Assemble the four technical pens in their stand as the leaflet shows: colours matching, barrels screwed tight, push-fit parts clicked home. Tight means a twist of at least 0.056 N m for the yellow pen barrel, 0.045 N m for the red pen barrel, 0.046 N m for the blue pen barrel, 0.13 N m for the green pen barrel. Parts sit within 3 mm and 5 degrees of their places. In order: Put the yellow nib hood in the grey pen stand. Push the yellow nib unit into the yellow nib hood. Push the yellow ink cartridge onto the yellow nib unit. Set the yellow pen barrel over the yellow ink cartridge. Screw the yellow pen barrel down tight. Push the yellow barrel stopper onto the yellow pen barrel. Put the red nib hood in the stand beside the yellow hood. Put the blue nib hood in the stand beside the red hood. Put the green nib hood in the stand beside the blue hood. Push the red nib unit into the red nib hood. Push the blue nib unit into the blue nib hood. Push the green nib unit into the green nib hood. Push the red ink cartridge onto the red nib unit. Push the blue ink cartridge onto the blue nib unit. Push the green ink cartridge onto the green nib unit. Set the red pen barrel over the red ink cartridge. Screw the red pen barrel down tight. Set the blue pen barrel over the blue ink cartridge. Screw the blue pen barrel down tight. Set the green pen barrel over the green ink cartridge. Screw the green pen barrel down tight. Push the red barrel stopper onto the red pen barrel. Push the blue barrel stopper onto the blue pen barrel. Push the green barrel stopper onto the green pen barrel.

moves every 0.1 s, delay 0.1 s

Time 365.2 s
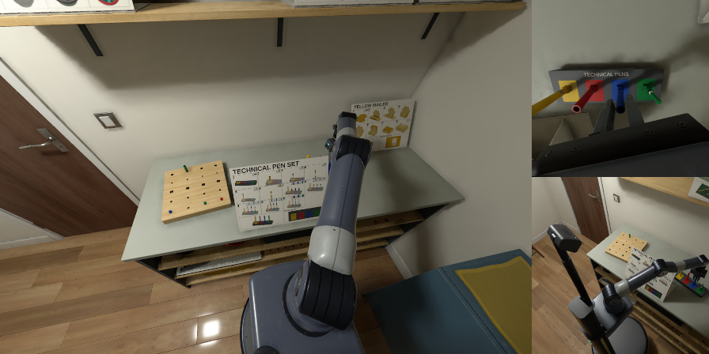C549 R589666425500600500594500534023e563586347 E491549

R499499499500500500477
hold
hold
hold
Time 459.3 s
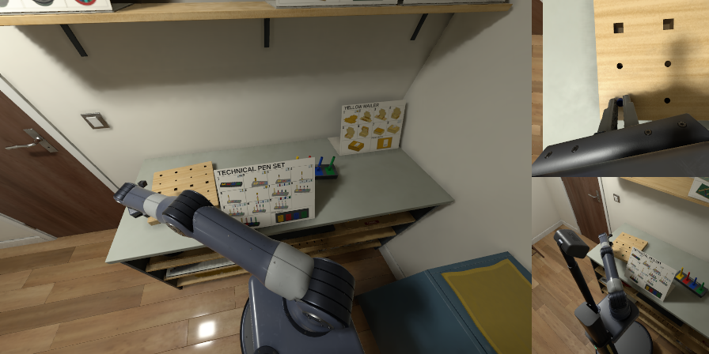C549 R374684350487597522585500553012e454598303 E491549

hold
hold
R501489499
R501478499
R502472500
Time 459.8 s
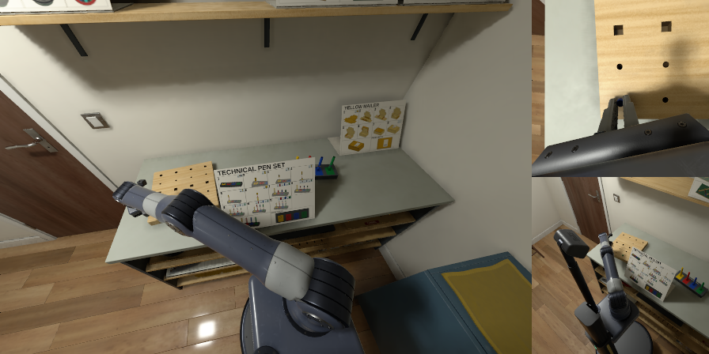C549 R374681350487597522585500553012e454597303 E491549

R503471500
R504470501
R504468501
R506466502
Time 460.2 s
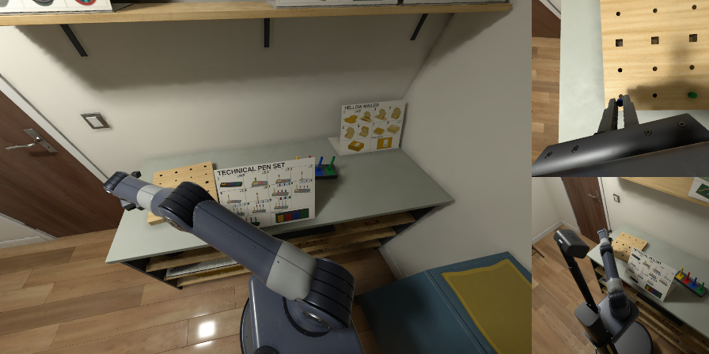C549 R374669350486597522585500553012e456589303 E491549

R509465503500501500500
R514465506
R518464508500501500500
R526468512500502500500
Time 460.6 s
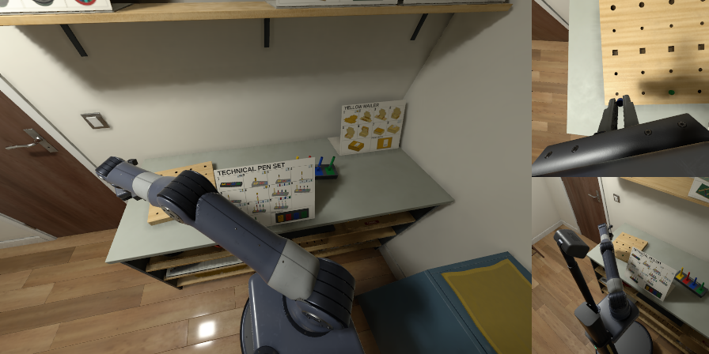C549 R379654353486597522585500553012e460579303 E491549

R535475517500503500500
R542485521499503500500
R547494523500503500500
R549499524500504499500
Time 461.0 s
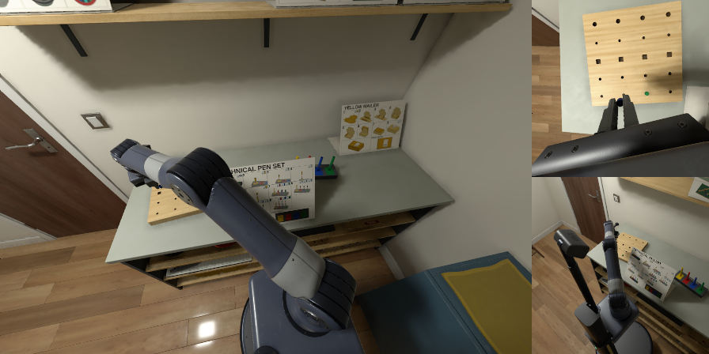C549 R394645361487597522587500549012e470565305 E491549

R550499524500504499500
R550499525500504500500
R549499524500504500500
R549499524500504500500
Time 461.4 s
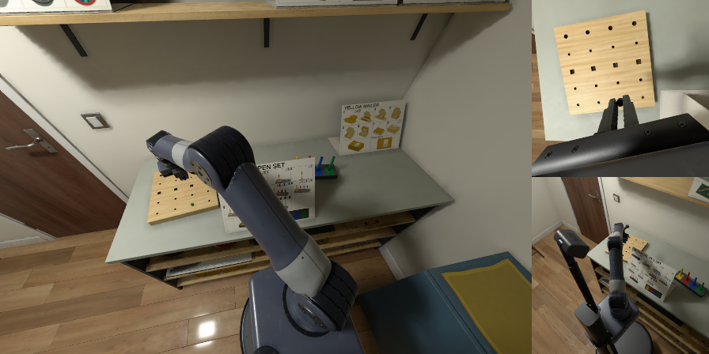C549 R416645372488597523590500544012e481556308 E491549

R550499524500504500500
R550499523500503499500
R550499522500503499500
R550499521500504500500
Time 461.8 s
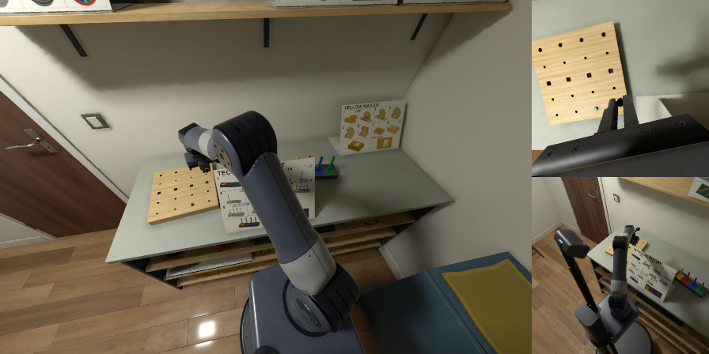C549 R434645382490597523592500540012e492550312 E491549

R550498520500504500500
R551499520500504500500
R551499519501504500500
R552499518501504499500
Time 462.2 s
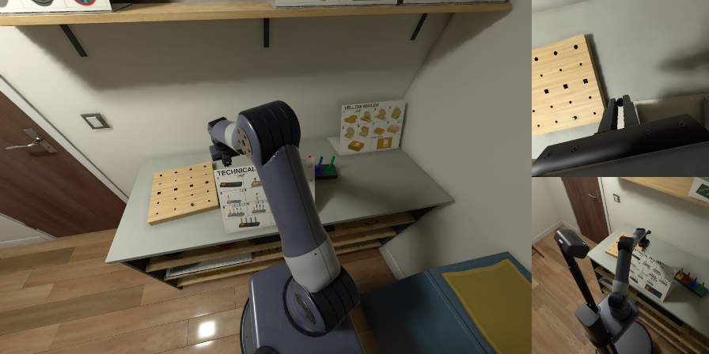C549 R456645392491597524594501534012e502547316 E491549

R552499517500504499500
R552499516500504500500
R553499515500504500500
R553499514500503500500
